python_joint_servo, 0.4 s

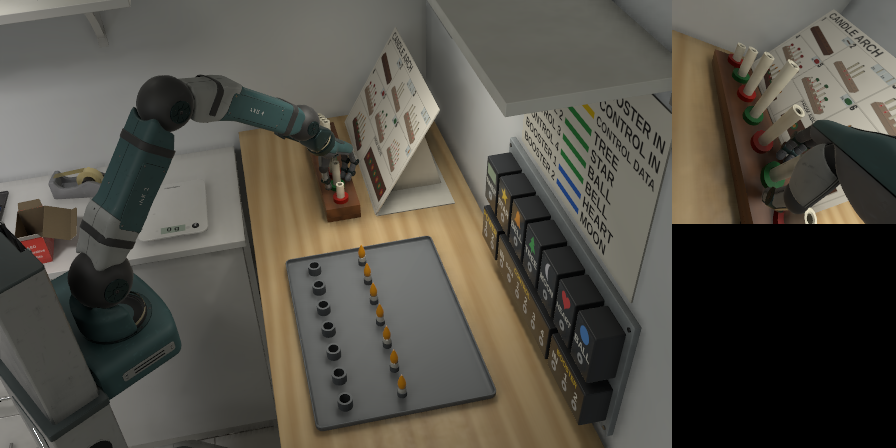R joints -2 33 96 19 0, 675 36 62, -7 0 -100, 100 3 -7, 41, tips 15 18 124, 23 75 126, 7 75 125. Torso joints 568. Base. Camera -260 -1078 1131, 49 59 -64, 73 -68 -7
arm.servo_j([-0.033, 0.568, 1.668, 0.327, 0.008])
arm.gripper.move(0.041)
arm.move_thumb(0.015, 0.018, 0.124)
arm.move_index(0.023, 0.075, 0.126)
arm.move_middle(0.007, 0.075, 0.125)
torso.move(0.568)
base.move(0.000, 0.000, 0.000)

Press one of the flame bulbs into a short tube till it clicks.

arm.servo_j([-0.025, 0.477, 1.621, 0.464, 0.001])
arm.gripper.move(0.031)
arm.move_thumb(0.015, 0.024, 0.124)
arm.move_index(0.024, 0.069, 0.126)
arm.move_middle(0.007, 0.070, 0.125)
